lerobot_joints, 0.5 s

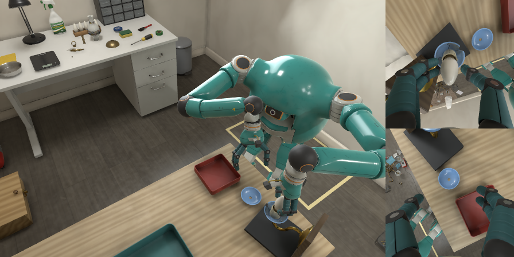R joints 99 39 -46 122 70 -100 141, 443 32 149, 30 30 -90, 71 -71 0, 103, tips 0 -60 145, 12 58 146, -12 60 146. L joints 120 65 -71 89 -78 100 -87, 555 193 188, 0 1 -100, -76 -65 0, 42, tips 0 30 146, 12 -29 147, -12 -29 147. Torso joints 373. Base. Camera 1078 207 968, -57 -41 -71, -59 80 1
{"right_j1.pos": 99.3, "right_j2.pos": 38.6, "right_j3.pos": -46.3, "right_j4.pos": 122.1, "right_j5.pos": 70.2, "right_j6.pos": -99.7, "right_j7.pos": 140.7, "right_grip.pos": 81, "right_thumb_x.pos": 0.0, "right_thumb_y.pos": -60.5, "right_thumb_z.pos": 145.2, "right_index_x.pos": 11.5, "right_index_y.pos": 58.5, "right_index_z.pos": 146.5, "right_middle_x.pos": -11.5, "right_middle_y.pos": 59.9, "right_middle_z.pos": 146.1, "left_j1.pos": 119.9, "left_j2.pos": 64.7, "left_j3.pos": -71.4, "left_j4.pos": 88.8, "left_j5.pos": -78.1, "left_j6.pos": 99.7, "left_j7.pos": -87.3, "left_grip.pos": 33, "left_thumb_x.pos": 0.0, "left_thumb_y.pos": 29.9, "left_thumb_z.pos": 145.8, "left_index_x.pos": 11.5, "left_index_y.pos": -29.1, "left_index_z.pos": 147.0, "left_middle_x.pos": -11.5, "left_middle_y.pos": -28.9, "left_middle_z.pos": 146.7, "t1.pos": 373.4, "forward.pos": 0.0, "left.pos": 0.0, "turn_left.pos": 0.0}

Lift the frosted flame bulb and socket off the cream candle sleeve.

{"right_j1.pos": 99.6, "right_j2.pos": 38.6, "right_j3.pos": -46.1, "right_j4.pos": 122.1, "right_j5.pos": 70.5, "right_j6.pos": -99.9, "right_j7.pos": 140.7, "right_grip.pos": 82, "right_thumb_x.pos": 0.0, "right_thumb_y.pos": -60.6, "right_thumb_z.pos": 145.2, "right_index_x.pos": 11.5, "right_index_y.pos": 58.9, "right_index_z.pos": 146.4, "right_middle_x.pos": -11.5, "right_middle_y.pos": 59.5, "right_middle_z.pos": 146.1, "left_j1.pos": 120.9, "left_j2.pos": 65.0, "left_j3.pos": -72.4, "left_j4.pos": 88.7, "left_j5.pos": -77.5, "left_j6.pos": 99.3, "left_j7.pos": -102.6, "left_grip.pos": 28, "left_thumb_x.pos": 0.0, "left_thumb_y.pos": 24.8, "left_thumb_z.pos": 145.8, "left_index_x.pos": 11.5, "left_index_y.pos": -24.1, "left_index_z.pos": 147.0, "left_middle_x.pos": -11.5, "left_middle_y.pos": -24.9, "left_middle_z.pos": 146.7, "t1.pos": 372.0, "forward.pos": -0.1, "left.pos": -0.1, "turn_left.pos": 0.0}
